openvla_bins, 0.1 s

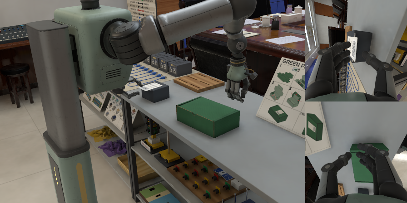R 367 -22 1473, 15 89 44, -79 37 -48, 11, tips 0 -21 145, 23 12 147, 0 8 147, -23 15 147. L -81 -70 1892, 91 13 40, -22 96 17, 29, tips 0 25 145, 23 -22 146, 0 -22 147, -23 -22 147. Base. Camera 738, -7 -92 -38

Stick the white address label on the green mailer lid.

128 128 128 128 128 128 4 128 129 128 128 127 128 128 128 128 128 126 128 128 128 128 128 128 128 60 128 128 128 128 128 128 128 128 128 128 128 128 128 128 128
